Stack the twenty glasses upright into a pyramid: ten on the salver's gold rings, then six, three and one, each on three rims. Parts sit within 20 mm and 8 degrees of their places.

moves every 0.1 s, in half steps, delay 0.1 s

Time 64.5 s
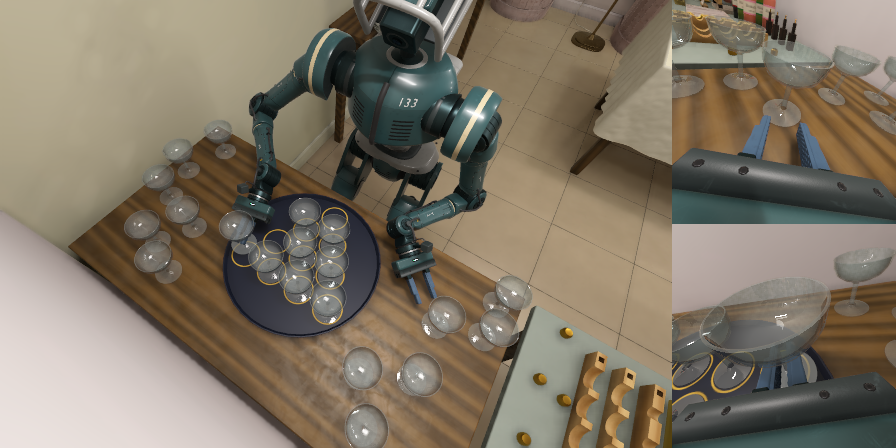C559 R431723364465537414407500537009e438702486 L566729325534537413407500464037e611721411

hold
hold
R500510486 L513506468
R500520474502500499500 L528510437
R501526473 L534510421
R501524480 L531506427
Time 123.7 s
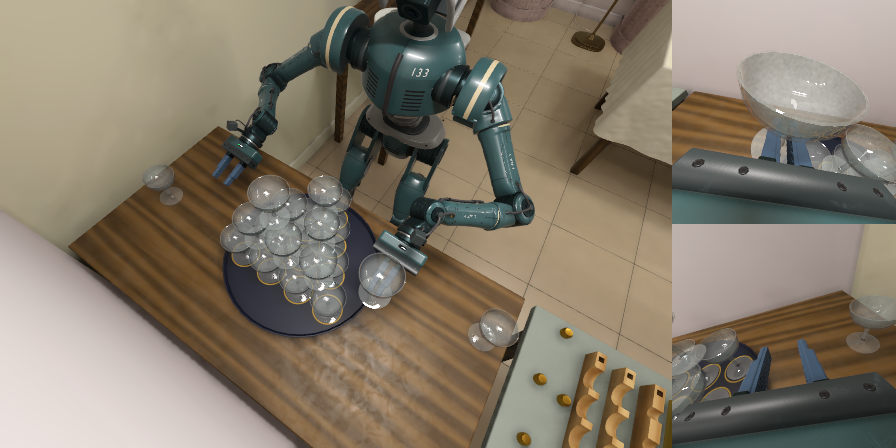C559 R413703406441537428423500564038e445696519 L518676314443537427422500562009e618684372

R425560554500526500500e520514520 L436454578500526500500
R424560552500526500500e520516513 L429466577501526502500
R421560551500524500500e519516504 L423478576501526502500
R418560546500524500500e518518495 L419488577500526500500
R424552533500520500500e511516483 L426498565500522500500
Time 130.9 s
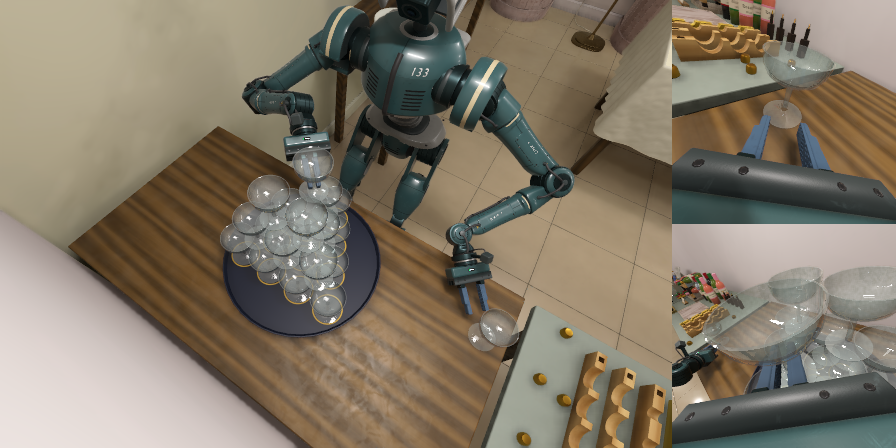C559 R486668374520537409402500478009e437684477 L600729317520537409402500479038e653684398

hold
R498510487502500499500 L508504468
R496518472 L516508437
R496522469 L518508421
R496520476499500498500 L517504427
R497516488 L512500449
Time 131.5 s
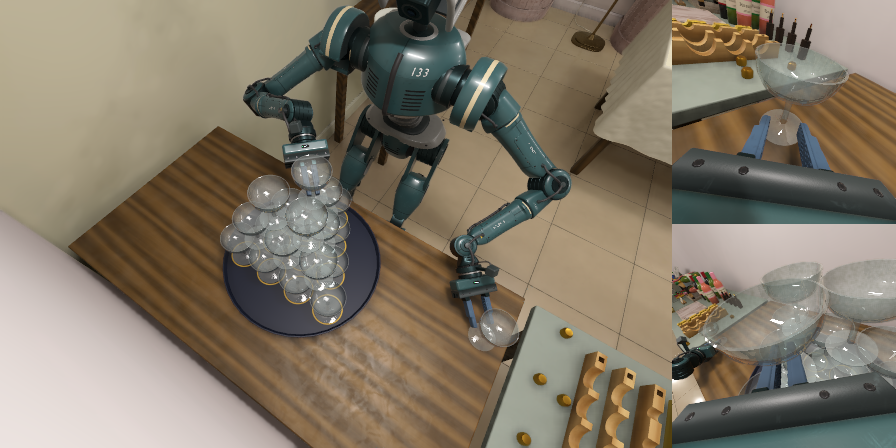C559 R486671369520538410402501478009e439685475 L602730306520537409402500478038e651685395

R498512494 L507500474
L502500492
hold
hold
R498500501500500500529 L500500500500500500469
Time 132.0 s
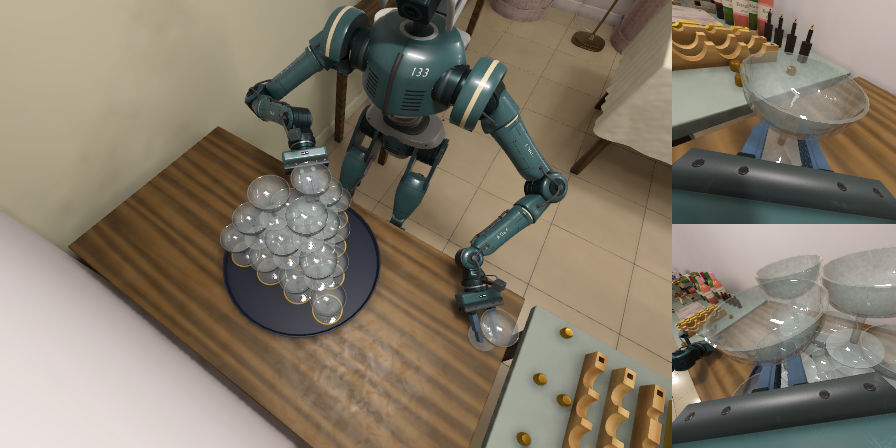C559 R486674368520537409402501478009e439686475 L604730299520537409402500479038e649686394

hold
hold
hold
hold
hold
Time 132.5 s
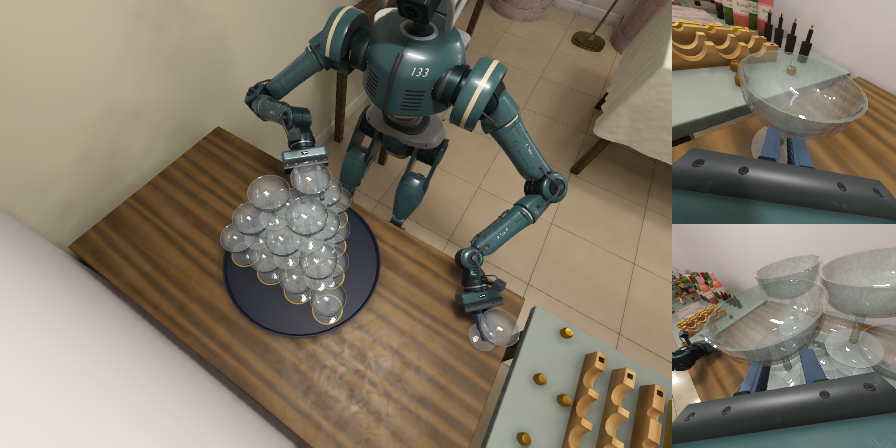C559 R485674368521537409402501478038e439686476 L604730299520537409402500479010e649686394

R501500502 L500498500
R499498510501500502500 L498486501500500500497
R495496522 L495472503500502500497
R492492536 L479454509498506501497
R488492544 L462440518498512501497
R471496543498506501500e487500546 L442428528500518500497
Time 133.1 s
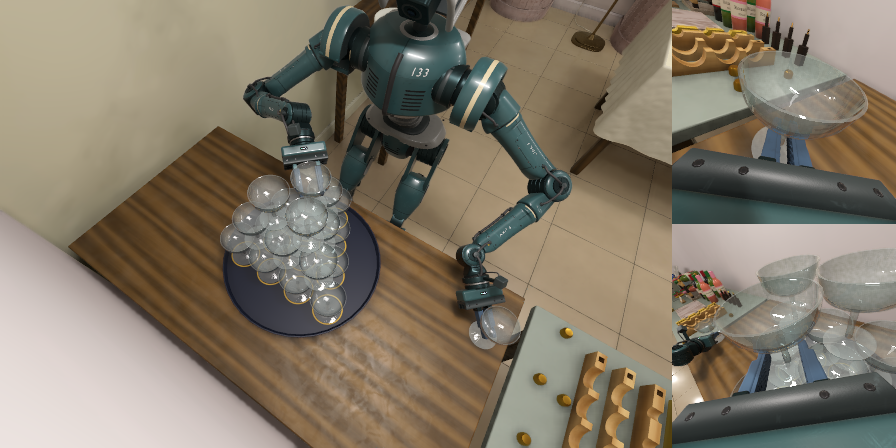C559 R485673372520537409402500478038e437685479 L602725300518537409402500481009e650683393

R456500538500512500500e489502550 L429424537500524500497
R444504532500516500500 L420424542500526500497
R440506525500518500500 L419426541500528500497
R438508522500520500500 L417428542500528500497
R438508519500520500500 L417428542500528500497
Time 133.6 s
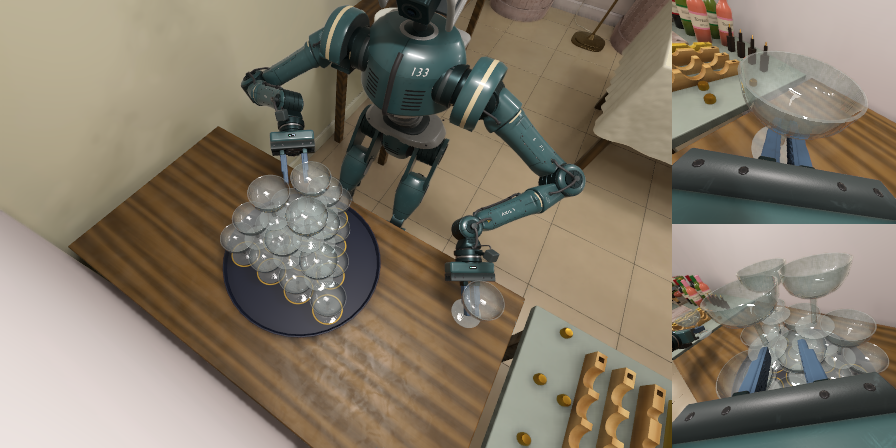C559 R473673382510537408401500489038e434684492 L583705309498537407400500502009e653675391

R435508518500520500500 L417428542500528500497
R434510516500520500500 L416428543500528500497
R434510516500522500500 L417430545500528500497
R436510515500522500500e501502528 L418430546498528501497
R434510516500520500500e502502525 L418430546498528501497
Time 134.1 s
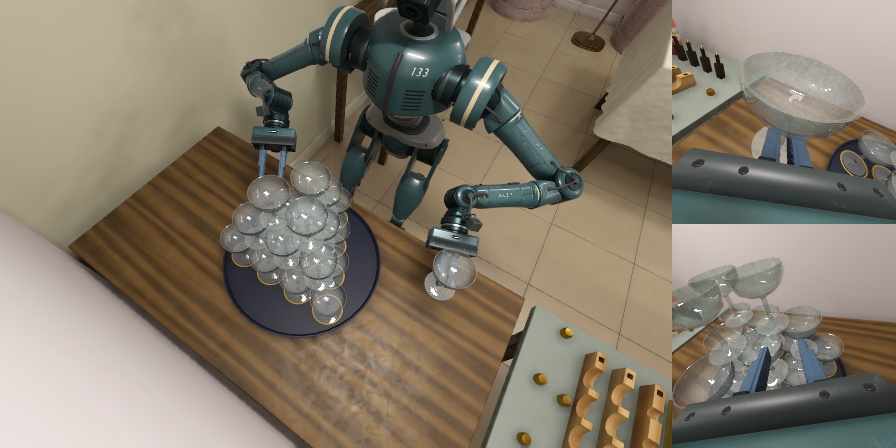C559 R455675387492537407400500508038e433682502 L561686321474538411404500528009e648675386

R434510516500520500500 L416432547500530500497
R434508516500520500500 L415432548500530500497
R436508515500520500500 L414432551500530500497
R436510515500520500500 L416432550500530500497
R437510517500520500500 L416432547501530502497
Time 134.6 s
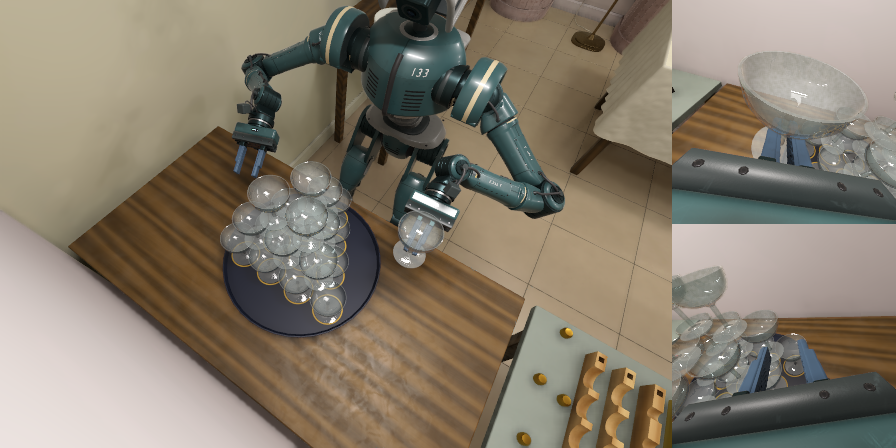C559 R438678391475537410404500527038e433681509 L539668334451537421415500552009e634678376

R435508518500518500500 L416434547501530502497
R438508519500516500500 L416434550498530501497e414488467
R447508518500512500500 L416434550498530501497
R461504513500508500500 L413436550500530500497
R475504509 L409440547500530500497
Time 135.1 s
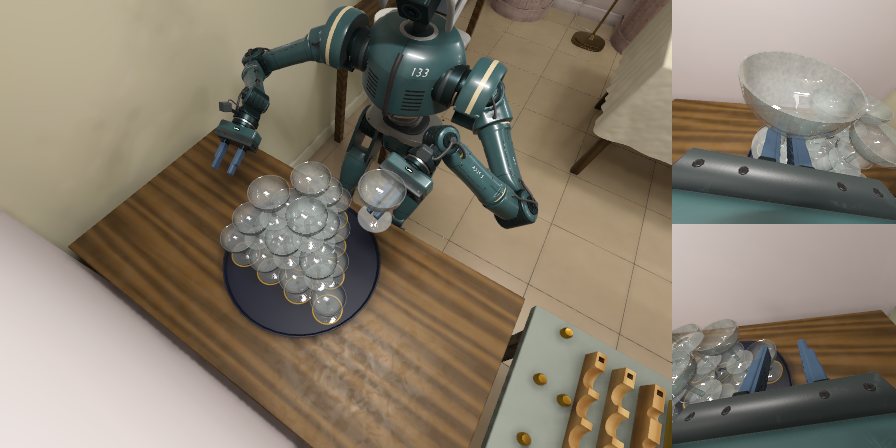C559 R422680396462537415409500541038e433679514 L516650348431537438433500574009e612675366

R486502504e502502503 L406448547501530502497
L399460542501530502497
L397474536498530501497e420488502
L410492523498524501497
L429506513501516502497
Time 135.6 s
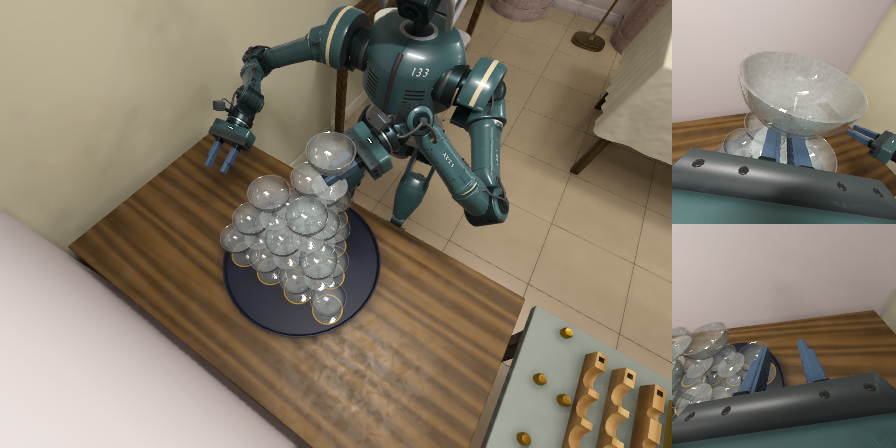C559 R418681397461537416409500542038e433679516 L490638359417538459456500590009e589667363

L456510502501508502497
L479510497498502501497
L495506496498500501497
L499502498501500502497
L502500499501500502497
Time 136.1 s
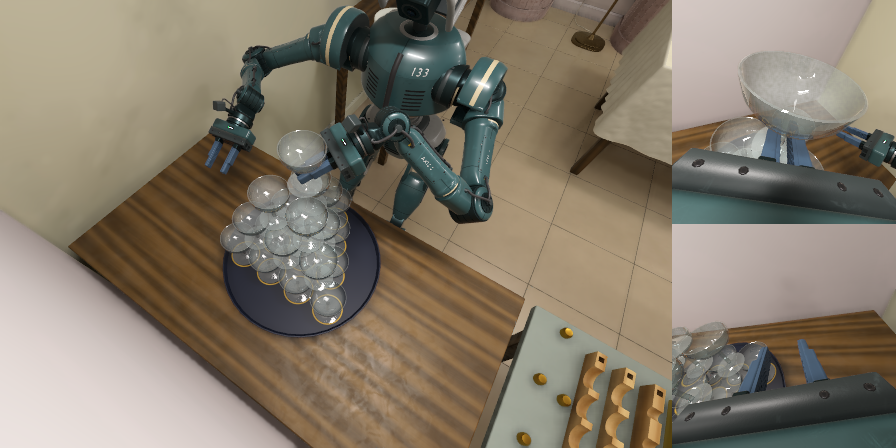C559 R418681397461537416409500542038e433679516 L479640361414537465463501593009e582668364

L500500500500500500497
L499502498500500500497
L488510496500500500497
L478520493499500498497
L476524492499500498497
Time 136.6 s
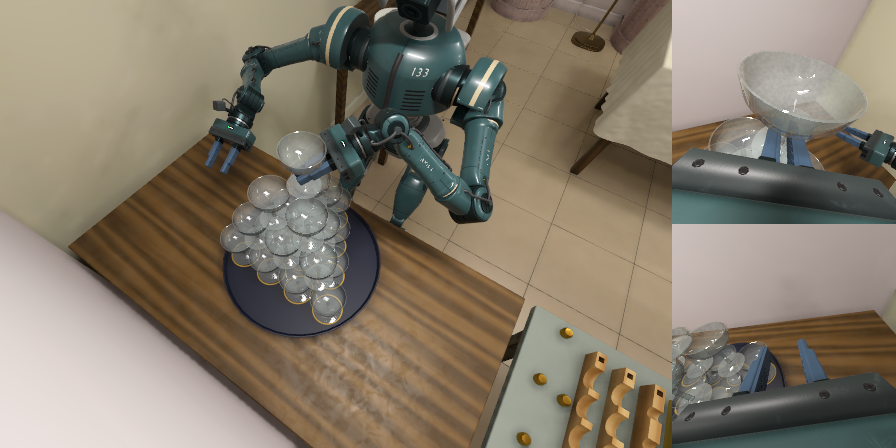C559 R418681397461537416409500542038e433679516 L478641360414537466463500593009e581668365

L480522494500500500497
L491518497500500500497
L497512499500500500497
L500506500500500500497
L500502500500500500497
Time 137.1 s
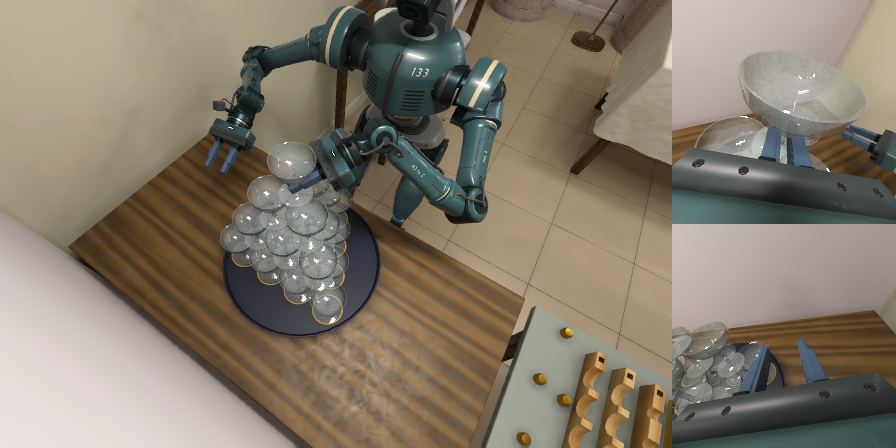C559 R418681397461537416409500542038e433679516 L473646359414538466463500593009e580670366

L500502500500500500497
L500502500500500500497
L499502498500500500528
hold
hold
hold
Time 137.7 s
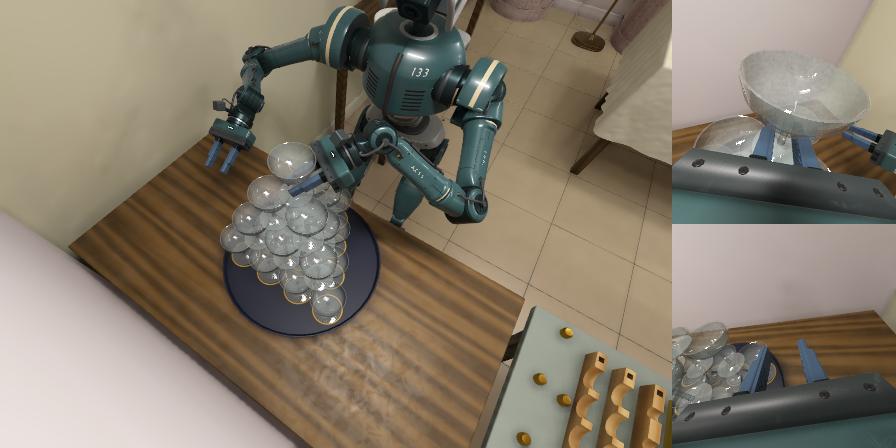C559 R418681397461537416409500542038e433679516 L473647359414537466463500593026e580671366

hold
hold
L504500502
L517496508
L536490515
L557480522e532502494
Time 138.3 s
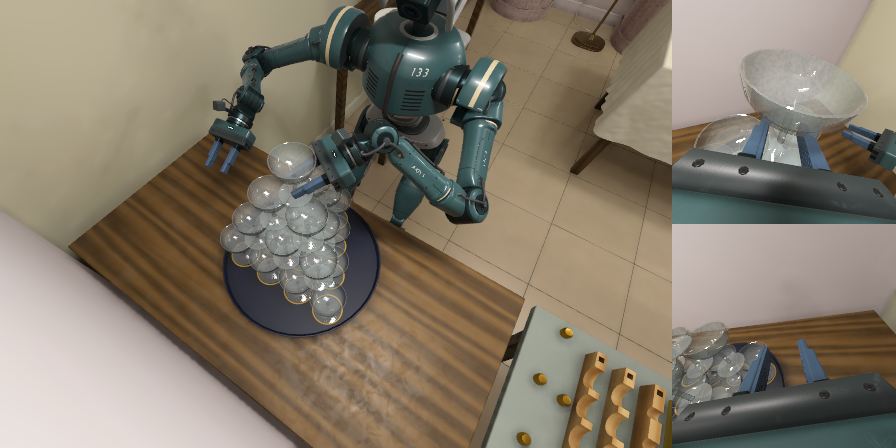C559 R418681397461537416409500542038e433679516 L475646359414537466463500593037e581671366

L573472529
L582458535
L586448537
L576452532
L559462524
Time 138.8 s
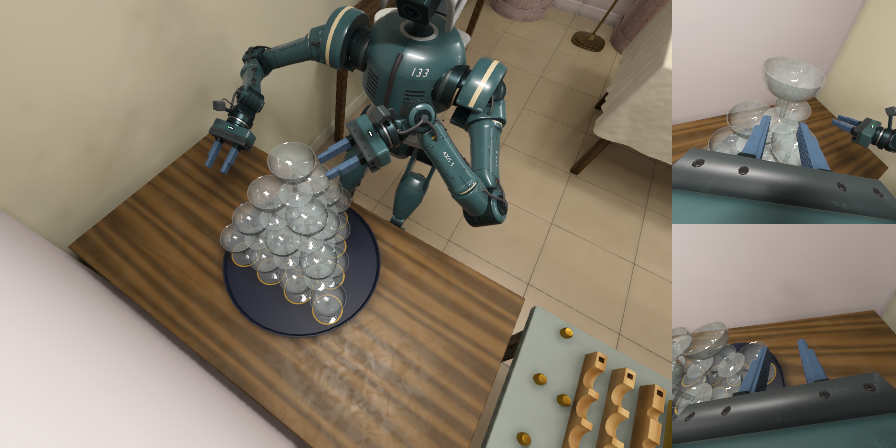C559 R418681397461537416409500542038e433679516 L494637367414537465463500593037e592668363

L539474515
L520486509
L508496505
hold
hold
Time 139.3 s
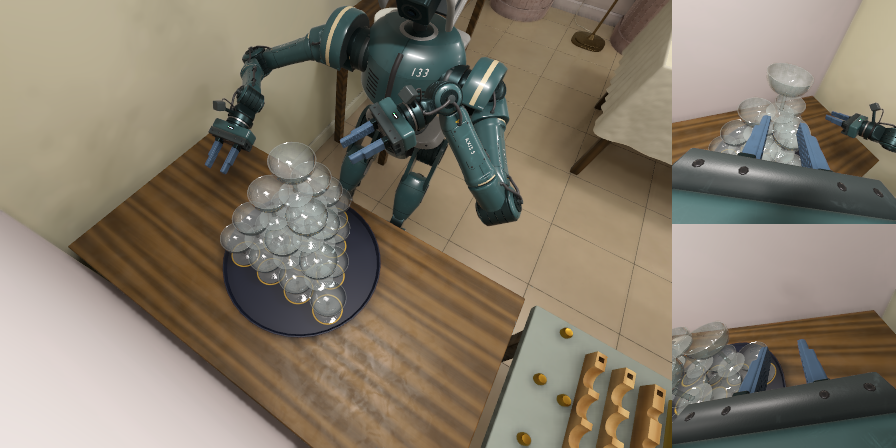C559 R418681397461537416409500542038e433679516 L504632371414537466463500593037e596664362

hold
hold
hold
hold
hold
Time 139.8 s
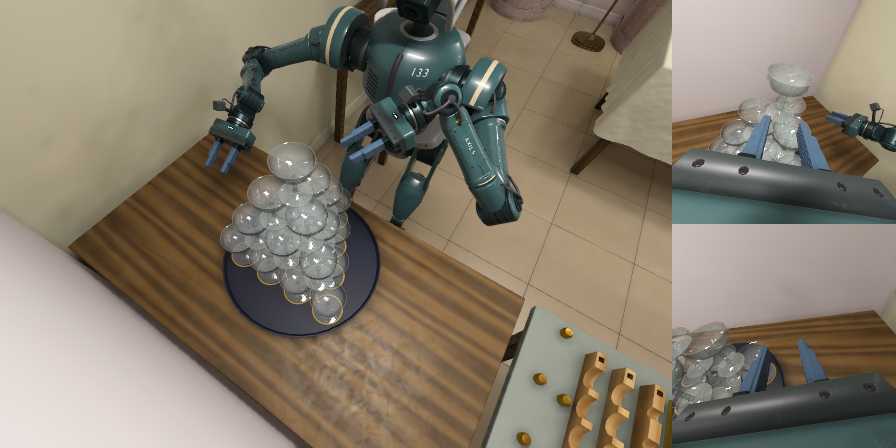C559 R418681397461537416409500542038e433679516 L504632371414537466463500593037e596664362

hold
hold
hold
hold
hold
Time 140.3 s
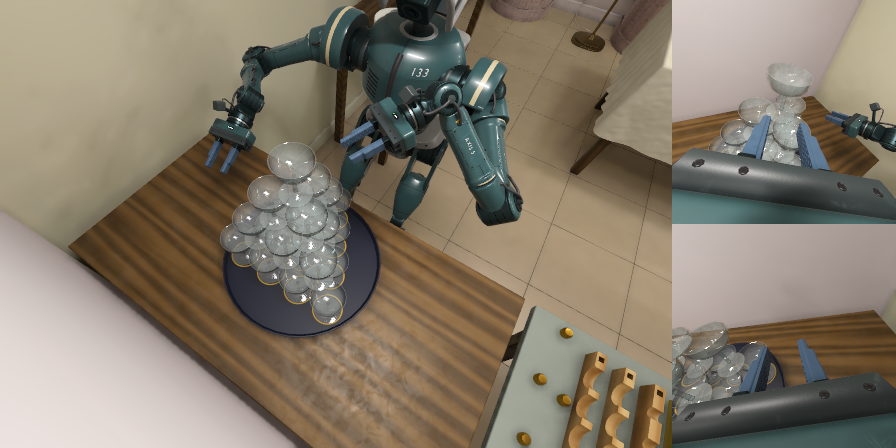C559 R418681397461537416409500542038e433679516 L504632371414537466463500593037e596664362

done
